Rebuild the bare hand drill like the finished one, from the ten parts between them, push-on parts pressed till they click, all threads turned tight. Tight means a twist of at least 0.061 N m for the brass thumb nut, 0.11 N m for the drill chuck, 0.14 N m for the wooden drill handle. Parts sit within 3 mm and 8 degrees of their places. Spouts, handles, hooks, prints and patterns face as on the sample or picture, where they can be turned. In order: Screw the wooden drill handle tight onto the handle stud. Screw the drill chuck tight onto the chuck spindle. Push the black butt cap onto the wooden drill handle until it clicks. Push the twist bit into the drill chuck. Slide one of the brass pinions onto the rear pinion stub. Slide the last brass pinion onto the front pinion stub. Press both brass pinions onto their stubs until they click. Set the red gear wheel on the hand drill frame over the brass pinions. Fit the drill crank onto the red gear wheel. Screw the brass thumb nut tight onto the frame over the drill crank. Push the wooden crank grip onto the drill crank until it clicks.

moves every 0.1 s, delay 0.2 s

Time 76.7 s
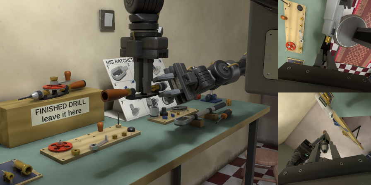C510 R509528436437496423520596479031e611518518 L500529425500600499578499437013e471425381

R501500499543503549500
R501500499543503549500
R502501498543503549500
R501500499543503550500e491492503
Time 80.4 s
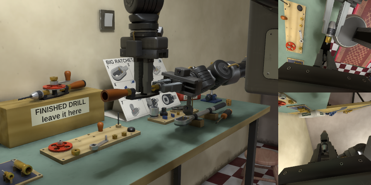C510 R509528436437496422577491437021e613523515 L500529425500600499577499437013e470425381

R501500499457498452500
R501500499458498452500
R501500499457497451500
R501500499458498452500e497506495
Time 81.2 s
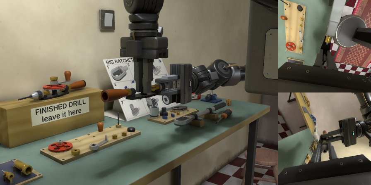C510 R510528436437496422486402516021e615528511 L500529425501600500578499437013e470425381

R501500499
R501500499502500503500
R501500499511501513500
R501501499522501525500
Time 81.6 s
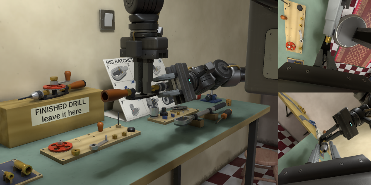C510 R509528436437496423473408527031e615529511 L500529425500600499578499437013e470425381

R501501499532502537500e493492506
R501500499539503544500
R501500499542503548500
R501500499543503549500
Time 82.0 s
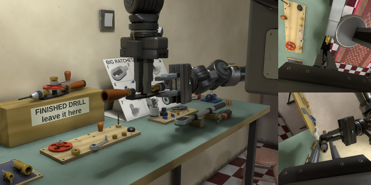C510 R509528436437496422510401497031e615527513 L500529425500600499578499437013e471425381

R501501499543503549500e493491505
R501501499543503549500
R501501499544503549500
R501501499544503549500
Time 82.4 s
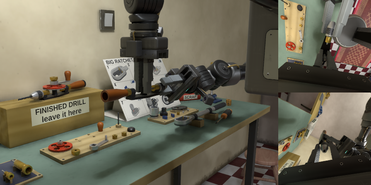C510 R509528436437496423565444450031e614524515 L500529425500600499578499437013e470425381

R501500499543503549500e492492505
R501500499543502550500
R501500499543502549500
R501500498543503548500 L501499499
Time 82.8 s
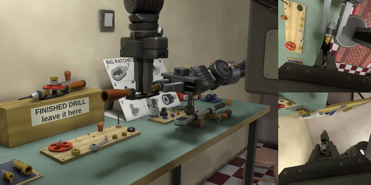C510 R509528436437496423573529438031e612521516 L500529425500600499578499437013e471425381

R501500498543503549500e492491504
R502501498542503549500
R501501499543503550500
R501501499543503549500
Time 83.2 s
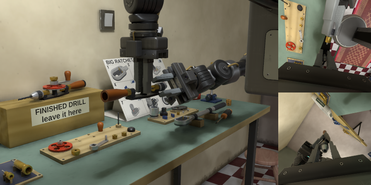C510 R509528436437496423527592473031e611518518 L500529425500600499578499437013e470425381

R501500499543503549500e491491504
R501501499543503549500
R501501499543503549500
R501500499543503549500
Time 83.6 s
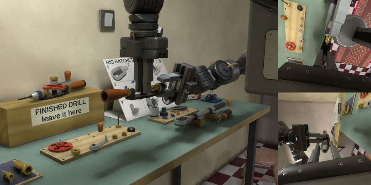C510 R509528436437496423461588527031e610515519 L500529425500600499578499437013e471425381

R501500499543502549500e491491503
R501500499543502549500
R501500499544503550500
R501501498542503549500
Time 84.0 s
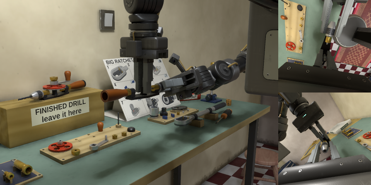C510 R509528436437496422423520561031e608512521 L500529425500600499578499437013e471425381

R501501499537502543500e491493502
R501500499530502535482
R501500499518501521500
R501501498508501509500
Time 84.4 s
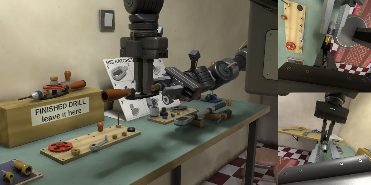C510 R509528436437496422438442553031e606510521 L500529425500600499578499437013e471425381

hold
hold
hold
hold
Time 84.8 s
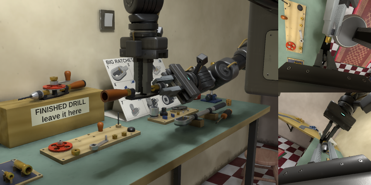C510 R509528436437496423447429547022e606510521 L500529425500600499578499437013e471425381

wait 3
R501501498490499488500
R501501498478498475500
R501501498467498462500
R501500499462498456500e499505497
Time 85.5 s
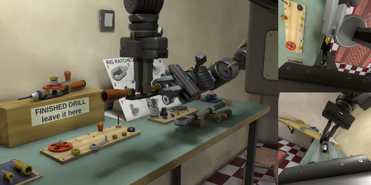C510 R509528436437496422437445555022e607511521 L500529424500600499578499437013e471425381

R501500499459497452500
R501501498457497451500
R501501498457497451500
R501501498457497451500e499507496
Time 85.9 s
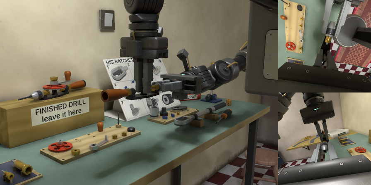C510 R509528436437496423424524561022e608513520 L500529425500600499578499437013e471425381

R501500498457497451500
R501500498458497452500
R501500498457497451500e498507496
R501500498457497451500
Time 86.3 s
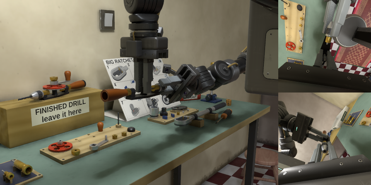C510 R509528436437496423464590524022e610516519 L500529424500600499577499437013e471425381

R501500498457497451500
R501500498457497451500
R501500498457497451500e498506496
R501500498457497452500
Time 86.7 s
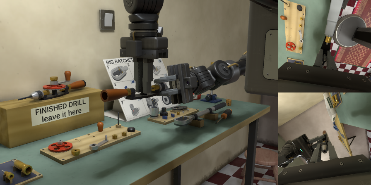C510 R509528436437496423531590470022e611519517 L500529425501600499577499437013e470425381

R501500498457497451500
R501500498457497451500
R501500498457497451500e497505496
R500500498457497451500
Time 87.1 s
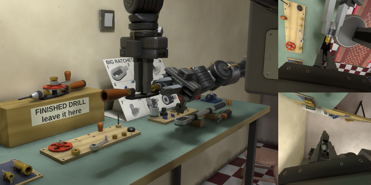C510 R509528436437496423575524438022e613522516 L500529425501600499577499437013e470425381

R500500499457497451500
R500500499457497451500
R501500499458497452500e497507496
R501500499457498451500
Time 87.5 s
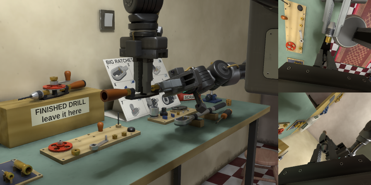C510 R509528436437496422564440451022e614525514 L500529425501600500578499437013e470425381

R500500499457498451500
R500500499458497452500e496506495
R500500499463498457500
R500501499470498466510
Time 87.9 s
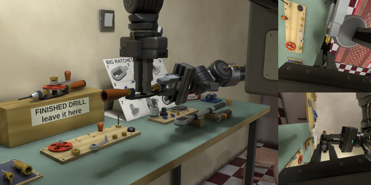C510 R509528436437496422506400500022e615528512 L500529425500600499578499437013e470425381

R500501498482499480509
hold
R502500499499500498500
R502500499502500502500
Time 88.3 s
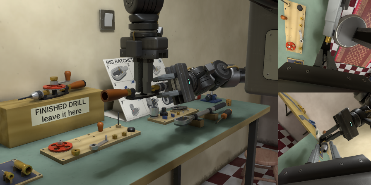C510 R509528435437495422474407527031e615530511 L500529425500600499578499437013e471425381

R501500499511501512500
R501501499522502524500
R501501499532502537500e493491505
R501501499539502544500
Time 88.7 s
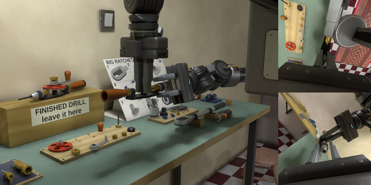C510 R509528435437496423489402514031e615529511 L500529425500600499578499437013e471425381

R501500499542503548500
R501500499543503549500
R501501499543503549500e493492506
R501500499543503549500
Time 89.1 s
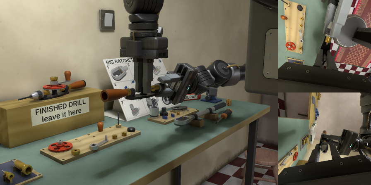C510 R509528435437496423549420464031e614526513 L500529425500600499578499437013e470425381

R501500499543503549500
R501500499543503549500
R501501499543503549500e492491505
R501501499543503548500
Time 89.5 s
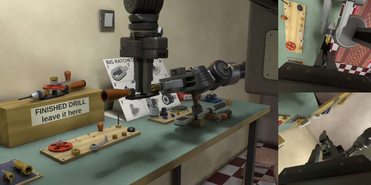C510 R509528435437496423577497437031e613523515 L500529425500600499578499437013e470425381

R501501499544503549500
R501500499543503549500
R501500499543502549500e492491504
R501500499543502549500
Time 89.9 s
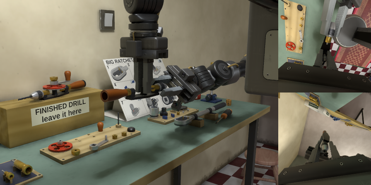C510 R509528436437496423549575456031e612520517 L500529425500600499578499437013e471425381

R501501499543503550500
R501501498542503549500e492493503
R501500498543503549500
R501500499543503549500
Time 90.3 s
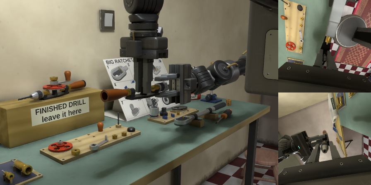C510 R509528436437496423485599507031e610517518 L500529425500600499578499437013e470425381

R501501499543503549500
R501501499543503549500e492492503
R501501498543503549500
R501500499544503550500
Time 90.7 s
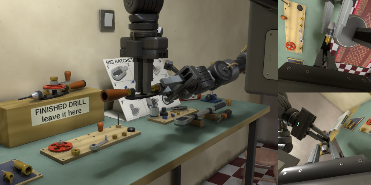C510 R509528436437496423432551553031e609514520 L500529425500600499578499437013e470425381

R501500499543502549500
R501500499542502548500e491491503
R501501499538502543500
R501501499531502536482
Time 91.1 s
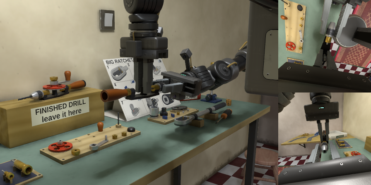C510 R509528436437496422428466560031e607511521 L500529425500600499578499437013e471425381

R501500499518501521500
hold
hold
R501500498500500500500
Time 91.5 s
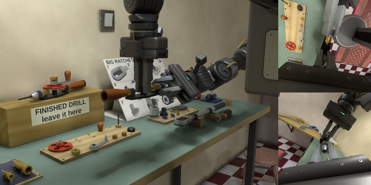C510 R509528436437496422447429547022e606510521 L500529425500600499578499437013e470425381

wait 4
R501501499490500488500
R501501499478499475500
R501501499467498463500e499505497
R501500499461497456500
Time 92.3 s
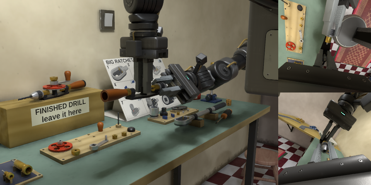C510 R509528436437496423440439552022e606511521 L500529425501600499578499437013e470425381

R501500499459497452500
R501500498458498451500
R501500498457498451500e500507497
R501501498457498451500
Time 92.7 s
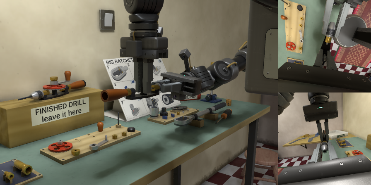C510 R509528436437496422423513562022e608513520 L500529425501600499578499437013e470425381

R501500499457497452500
R501500499457497451500
R501500499457497450500e499507496
R501500499457497451500
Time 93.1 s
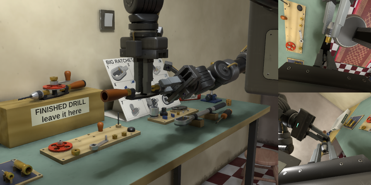C510 R509528436437496423457585531022e610516519 L500529425501600499578499437013e470425381

R501501499457498451500
R501501499458498452500e498506496 L501500499501500501500
R501500499512500513500 L501499499501500501500
L502499498
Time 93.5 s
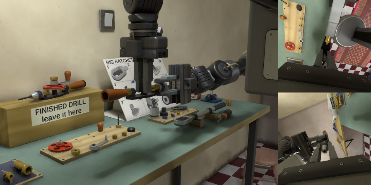C510 R509528436437496423522595477022e611519517 L500529425501600499578498437013e470426381

R501500499
L502500498499501499500
hold
R501500499498500498500
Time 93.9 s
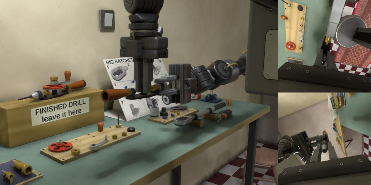C510 R509528435437496422501600494021e610517518 L500529424501600500578499437013e470425381

R501500499493500493500
R501500499489500488500
R501500500487499485500
R501500500486499484500
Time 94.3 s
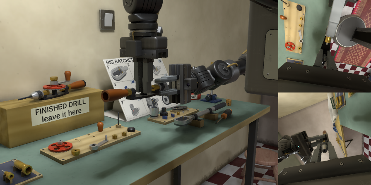C510 R509528435437496422508599489021e611518518 L500529424501600499577498437013e470426381

R501500500486499485500
R501501499487500485500
R501500499488500487500
R501500499491500489510
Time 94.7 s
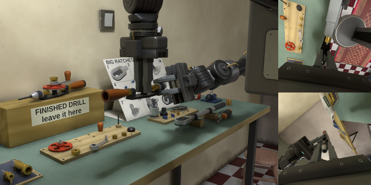C510 R509528435437496422529592472021e611519517 L500529424501600499577498437013e470426381

R501500500495500494500
hold
R501501499499500500500
hold
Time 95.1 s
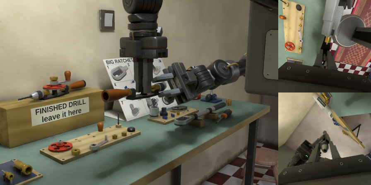C510 R509528436437496422540584464031e611520517 L500529424501600499577498437013e470426381

hold
hold
R503501500
R505501503
R509501508
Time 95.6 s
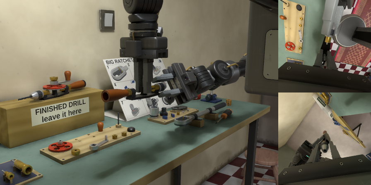C510 R509528436437496422540584463031e612520517 L500529424501600499577498437013e470426381

R513501514501500500500
R514504520504500498500
R512508524508500495507 L501500499500499500500
R504513525514499491500 L500501499500494500500
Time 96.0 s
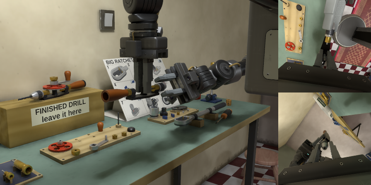C510 R512528440437497422540584464031e617517519 L500529424501600499577498437013e470426381

R496518524520499488500 L499504498500488501500
R487521523525498486500 L496507497500478501500
R483524521528498484500e457457511 L494511496500469501500
R480525521530497482500 L492514496500458501500
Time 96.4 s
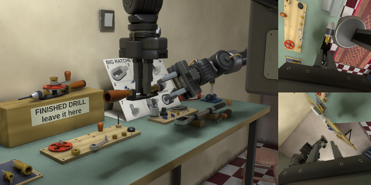C510 R513534450439520424550584482038e615505525 L499530424501600498584499445013e469427381

R479526522532497480500 L490518496500451501500
R479525523532496480500 L489519495500446501500e488523499
R480524524531495480500 L489520495500444501500e489523499
R482523524530495480500 L489519495500444502500e490522499
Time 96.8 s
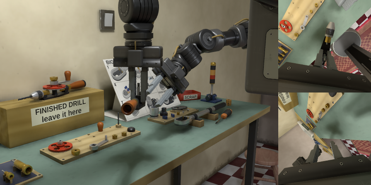C510 R504544459451562439569571517038e594487525 L496536423500600498600500501013e465434381

R484521523529495480500 L489518495500445502500e489523498
R484521523528494480500 L489518495500446502500e490523498
R484521523527494479500 L490518495500447502500e490523498
R486523520524494481500 L490519495500447502500e491524498
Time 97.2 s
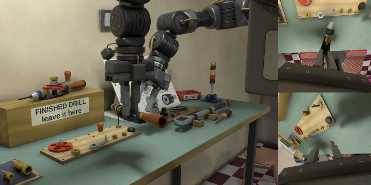C510 R497552469474591467581539545038e568472513 L491544421500600498572502569013e461442379

R490523515519495485500 L490519495500446502500e491523497
R495522509513497490500 L490519495500447502500e492523497
R499520504507498494500 L491518497501447503500e493524498
R501516501 L491518497501448503500e493523497
